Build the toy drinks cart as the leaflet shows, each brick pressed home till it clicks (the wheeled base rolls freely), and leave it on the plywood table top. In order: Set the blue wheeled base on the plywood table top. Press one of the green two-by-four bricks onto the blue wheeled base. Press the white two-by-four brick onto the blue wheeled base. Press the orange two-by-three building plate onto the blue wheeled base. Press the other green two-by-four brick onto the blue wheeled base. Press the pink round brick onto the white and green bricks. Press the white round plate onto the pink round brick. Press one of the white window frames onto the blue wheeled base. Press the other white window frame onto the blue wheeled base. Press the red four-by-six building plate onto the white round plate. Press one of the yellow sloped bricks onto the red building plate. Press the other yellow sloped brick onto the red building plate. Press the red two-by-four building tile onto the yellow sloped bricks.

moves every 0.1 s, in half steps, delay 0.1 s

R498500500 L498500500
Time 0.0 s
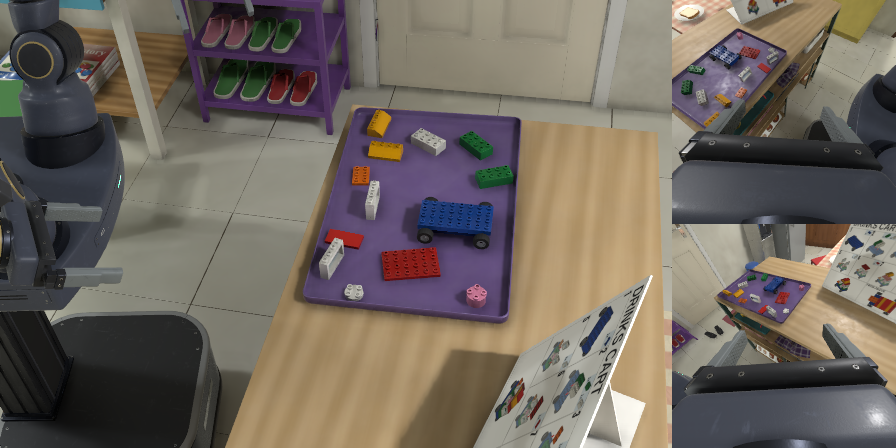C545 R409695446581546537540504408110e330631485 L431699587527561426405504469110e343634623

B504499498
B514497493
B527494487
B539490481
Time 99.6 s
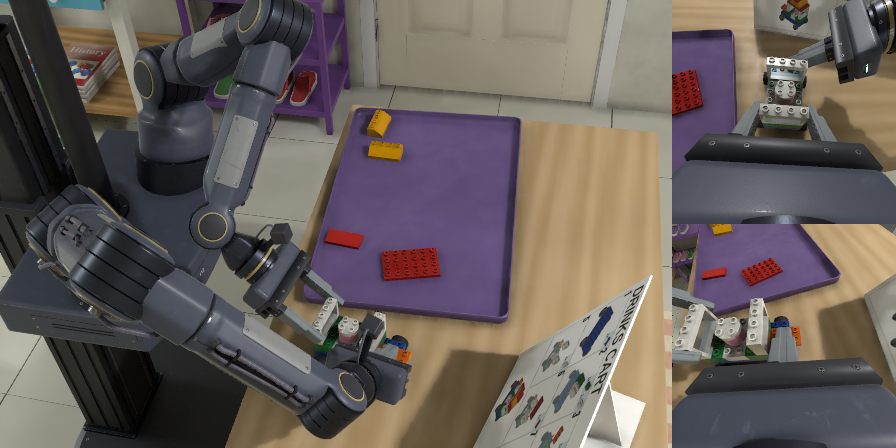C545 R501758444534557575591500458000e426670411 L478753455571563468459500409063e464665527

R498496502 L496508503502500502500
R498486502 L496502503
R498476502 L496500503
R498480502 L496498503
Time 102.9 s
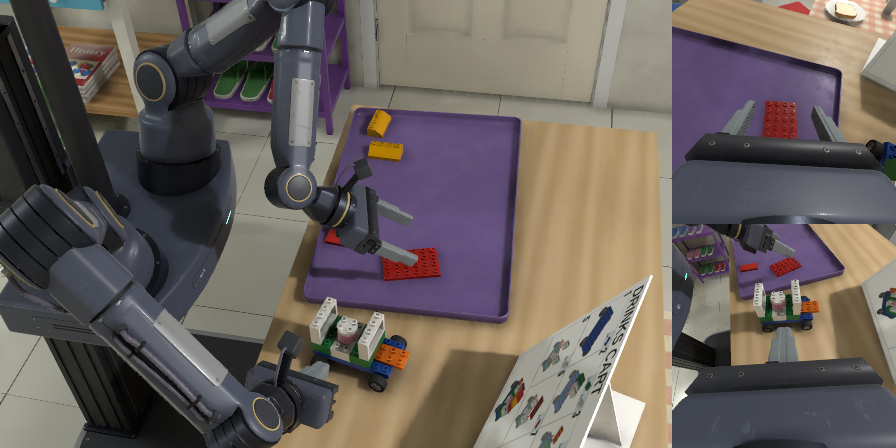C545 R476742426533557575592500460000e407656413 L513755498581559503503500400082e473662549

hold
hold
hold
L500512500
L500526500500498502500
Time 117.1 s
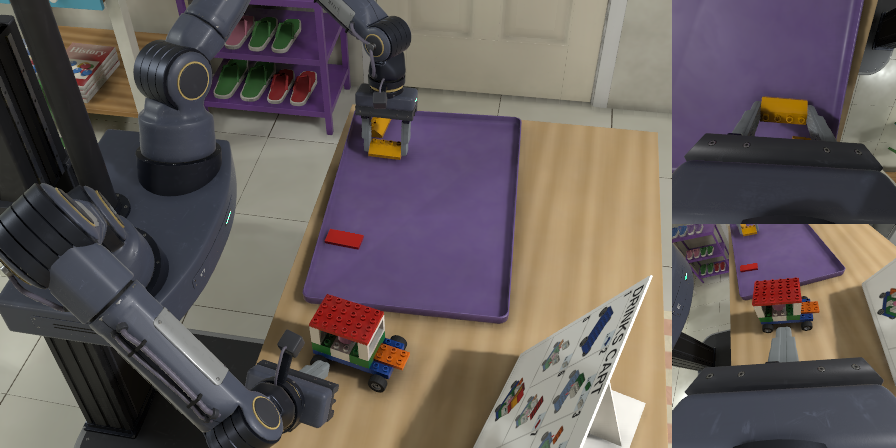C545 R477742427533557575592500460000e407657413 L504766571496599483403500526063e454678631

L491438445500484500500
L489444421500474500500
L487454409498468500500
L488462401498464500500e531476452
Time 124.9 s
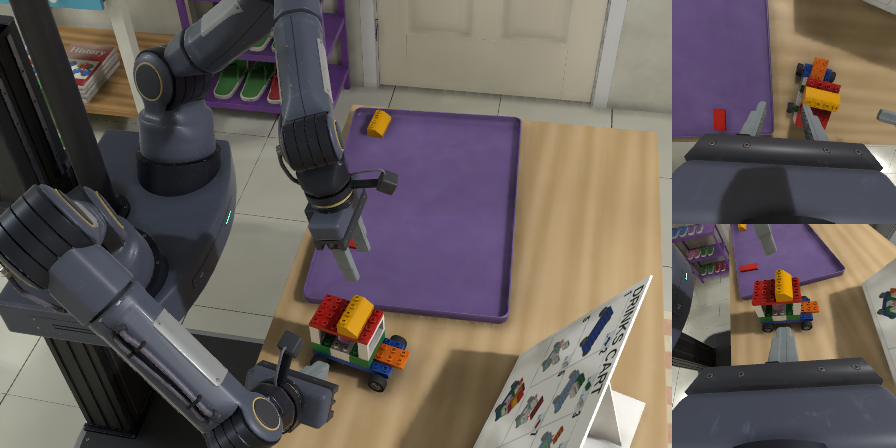C545 R476742426533557575592500460000e407656413 L491734471523597494474500403050e469659547

L511502604501464492500
L509504604501462492500
L509504604501462492500
L509506606501464492500
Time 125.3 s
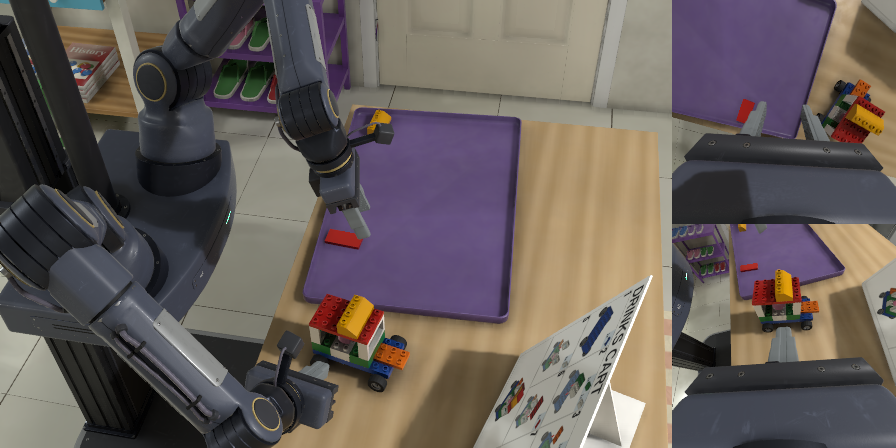C545 R476742426533557575592500460000e407656413 L493735493530595501502500400050e464650563

L509506606501464492500
L509508604503464491500
L507508606505464491500
L507508606505464491500
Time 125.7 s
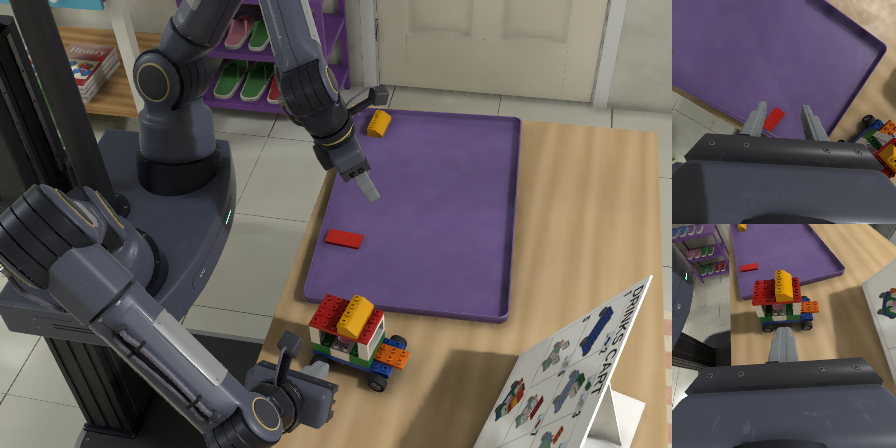C545 R476742426533557575592500460000e407656413 L496737516535593511529500404050e457644574

L507510604505464491500
L508512608505462491500
L507512606505464493500
L506512607507464493500
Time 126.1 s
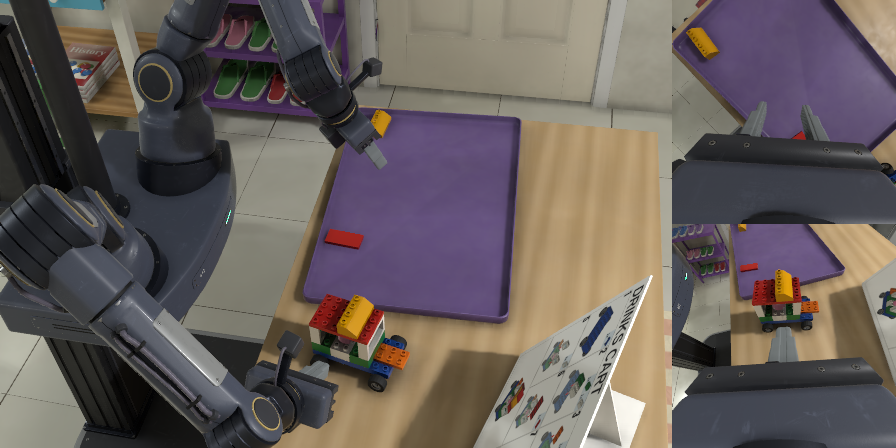C545 R476742426533557575592500460000e407657413 L498739538536590523554500416050e450641582

L505514605507464493500
L505516605507462493500
L505518603507462493500e500506522
L505520605507464495500
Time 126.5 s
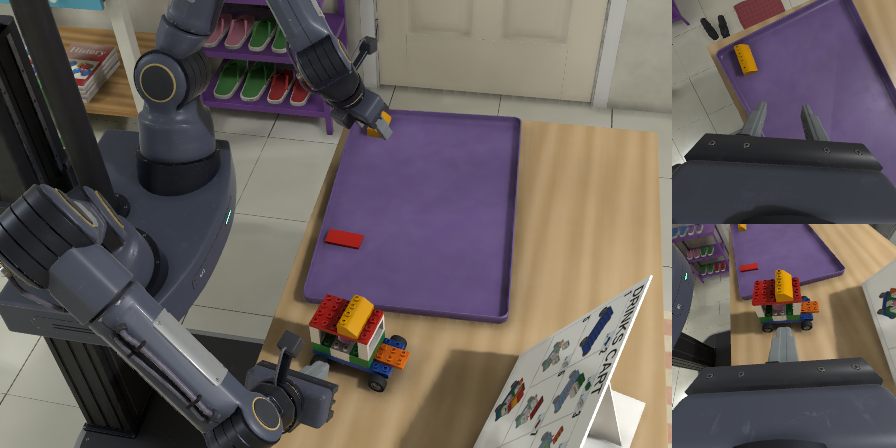C545 R476742426533557575592500460000e407657413 L499743561532587537575500434050e446640587

L503524605509464494500
L503526603509464494500
L502534599508468497500
L503540591506474497500
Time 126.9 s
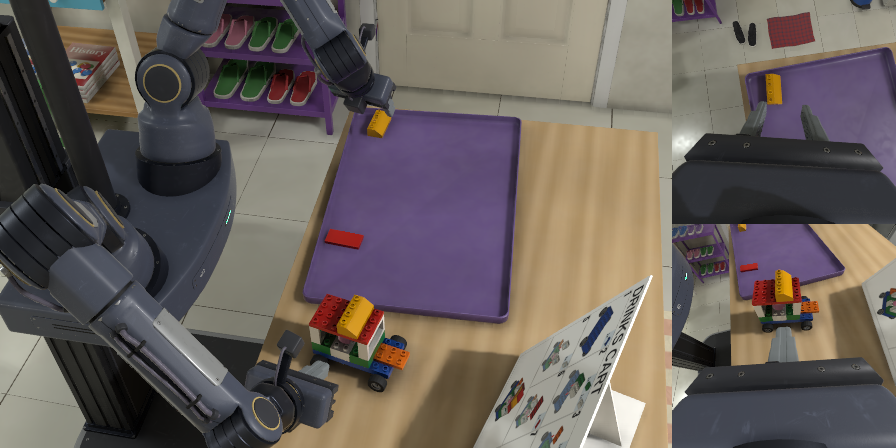C545 R476742426533557575592500460000e407657413 L501748583524584549590500457050e447642591

L502538562504484497500
L500534536504492499500
L499520516502496500500
hold
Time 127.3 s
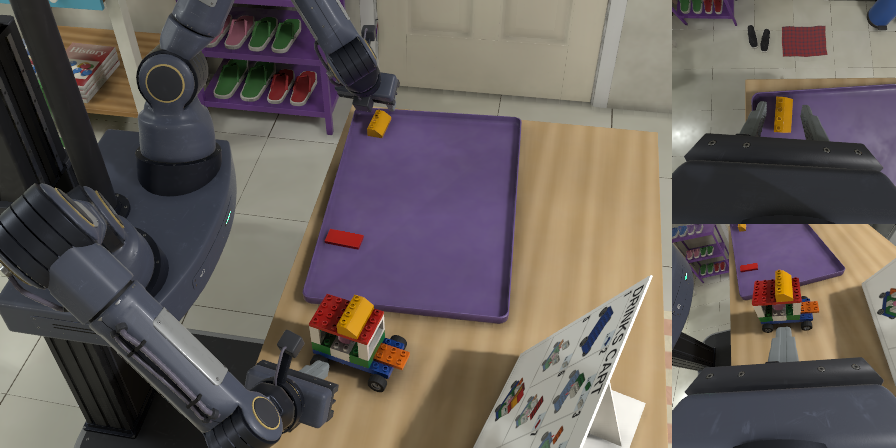C545 R476742426533557575592500460000e407657413 L501757595518582554594501467050e453645592

hold
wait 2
L500500500
hold
hold
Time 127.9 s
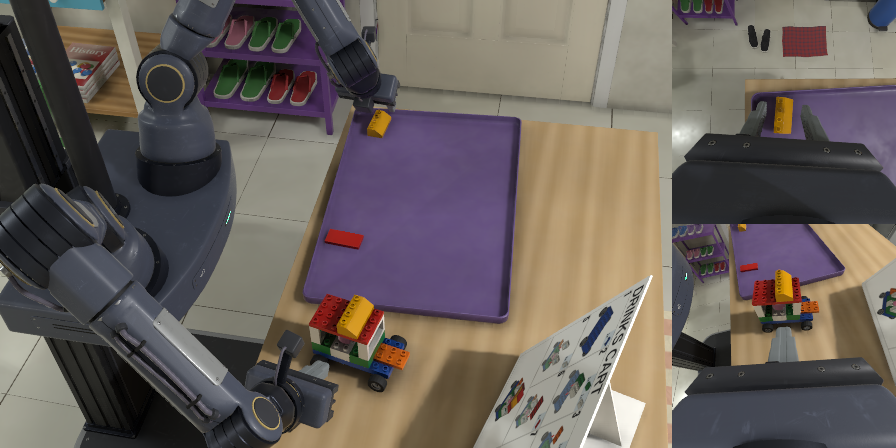C545 R476742426533557575592500460000e407657413 L501757595518582554595500467050e454646592

L498500500
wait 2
L500512500
L500526498
L500538498500500498500
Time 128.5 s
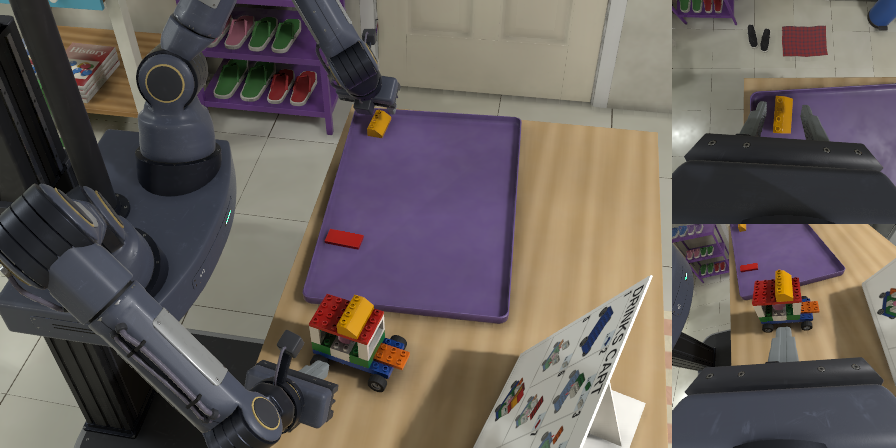C545 R476742426533557575592500460000e407657413 L502759595518582554594500467050e455646592

L500542500
L498536500
L498526500
L498512500
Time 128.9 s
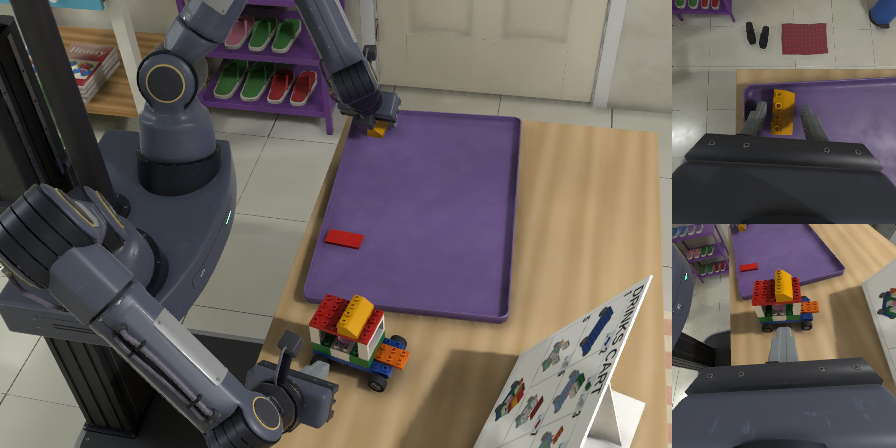C545 R477742426533557575592500460000e407657413 L502767595519582554594500467050e461651590

hold
L498500502
L498500502500500500460
L498500500500500500460
L498498500500500500460
hold
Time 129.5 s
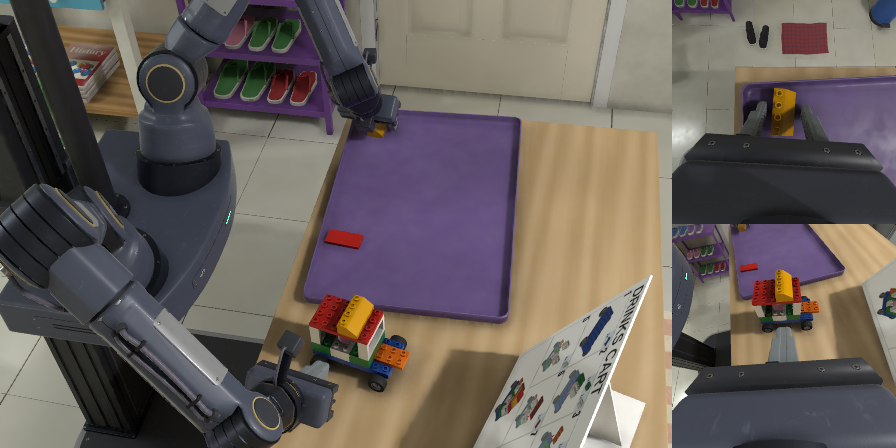C545 R476742426533557575592500460000e407657413 L502768595519582554594500467050e463652590

L498498502500500500463
hold
L498488500
L498470500
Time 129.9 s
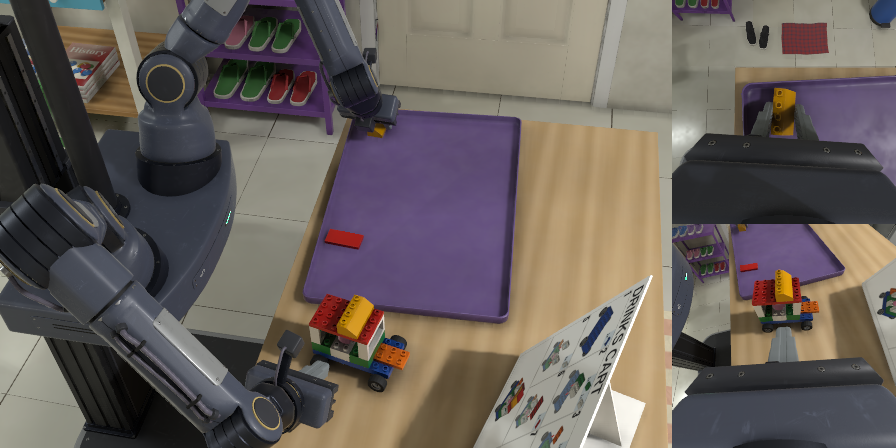C545 R476742426533557575592500460000e407657413 L502768595519582554594500467031e463652590

L500458498500508500500
L503462491500520500500
L506472487500530500500
L506484485500534500500
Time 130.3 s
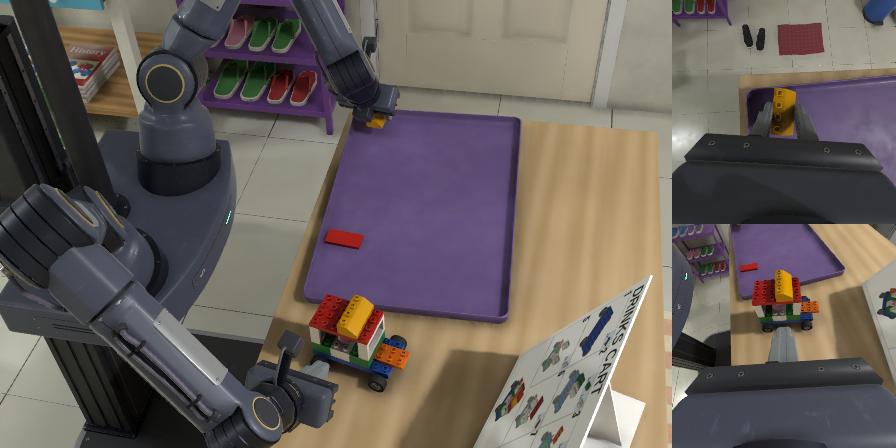C545 R476742426533557575592500460000e407657413 L502761594523582553592500461031e456647591

L505490483500536500500
L503494483500536500500
L503494483500538500500
L503496483498538500500
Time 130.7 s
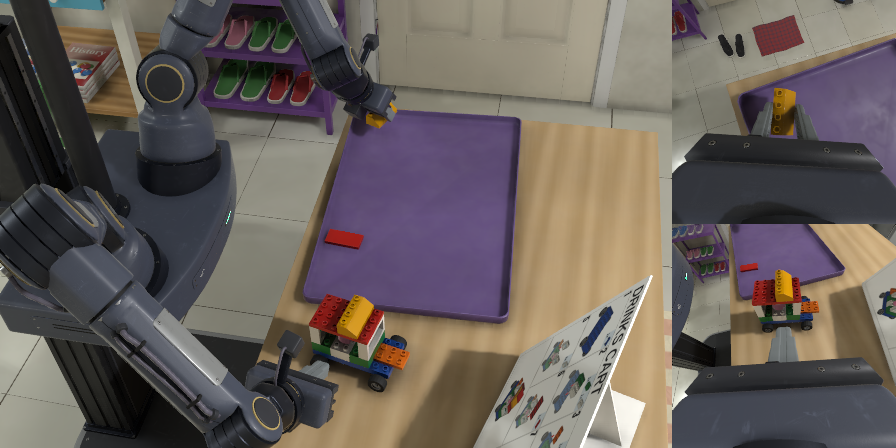C545 R476742426533557575592500460000e407657413 L503758590536582545578500438031e451644592

L505496481498536498500
L503498481500536500500
L503498481500536500500
L503498481500538500500
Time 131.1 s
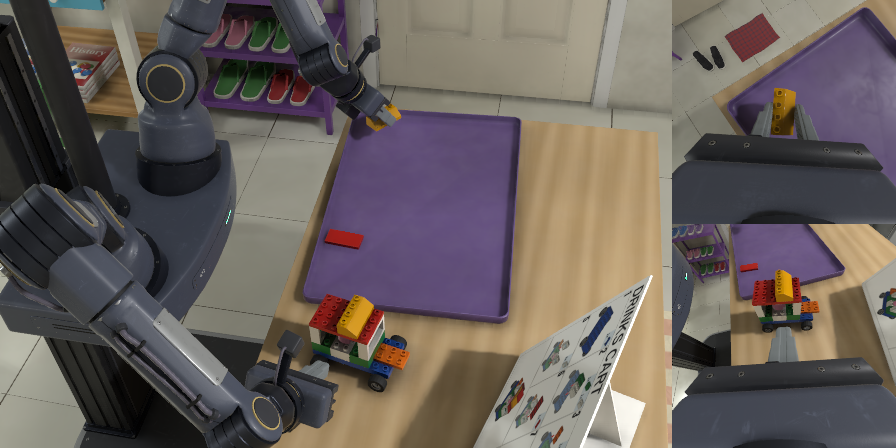C545 R476742426533557575592500460000e407657413 L505758586547582533558500419031e447643594

L503498481500536500500
L503498479500536500500
L503498479498538498500
L503498479498538498500
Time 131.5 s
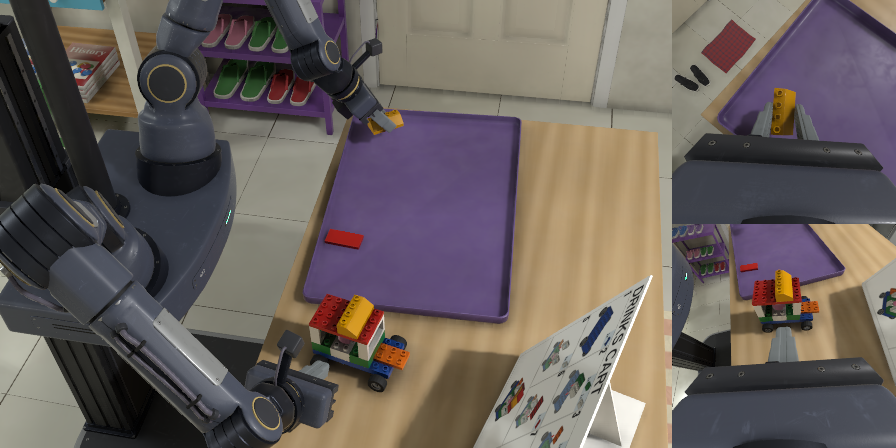C545 R476742426533557575592500460000e407657413 L506758581554582520533501406031e444642596

L501500480500536500500
L501500480500536500500
L501500480500536500500
L501500482500536500500
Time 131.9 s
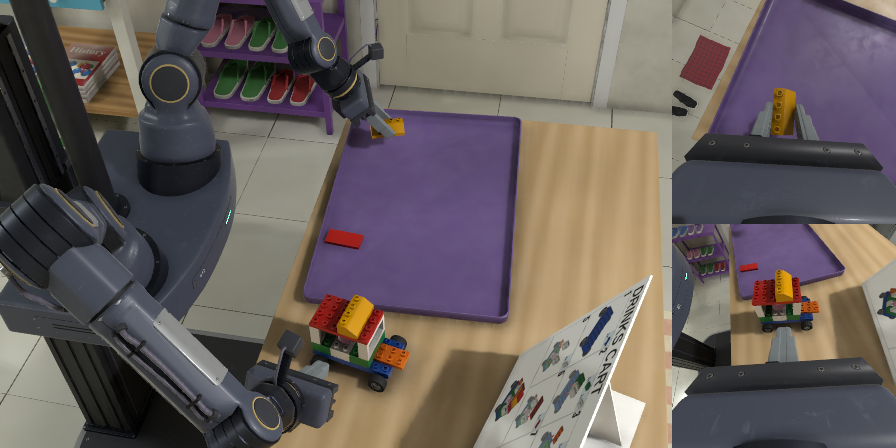C545 R476742426533557575592500460000e407657413 L506758576557582503505500400031e442642598

L501500480500536500500
L499502480498536500500
L499502480498536500500
L499502482500536500500
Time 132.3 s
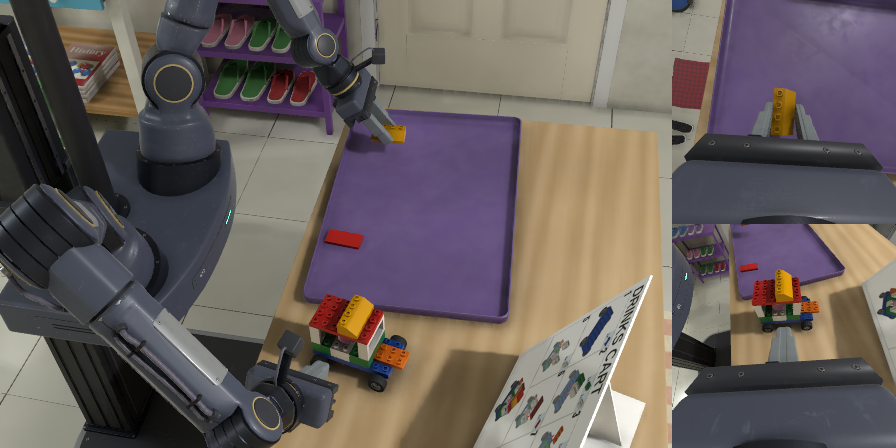C545 R476742426533557575592500460000e407657413 L506758572556582487478500402031e441643602

L499502480500536500500
L497504480500538500500
L497504482500536498500
L497504482498538498500
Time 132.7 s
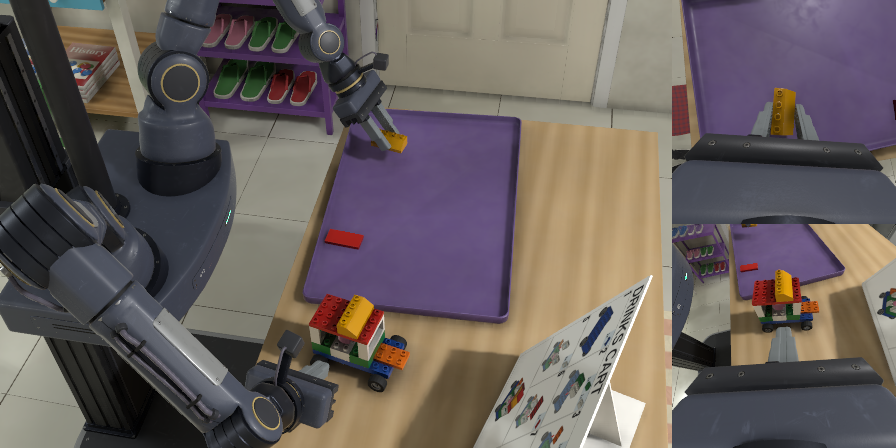C545 R476742426533557575592500460000e407657413 L506759567550582473452500412031e441645607

L497512482498534500500
L497522484500528500500
L498528488500520500500
L497530494
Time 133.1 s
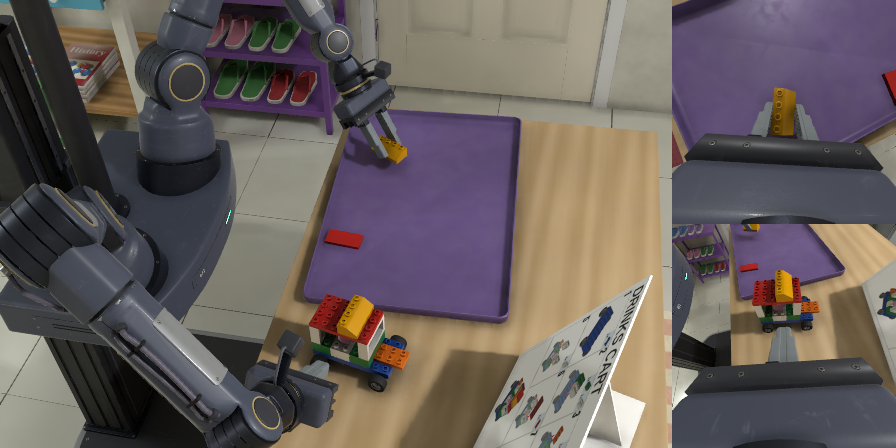C545 R476742426533557575592500460000e407657413 L506762564542582461432500427031e444651614

L498528498
L498520500
L498512502
hold
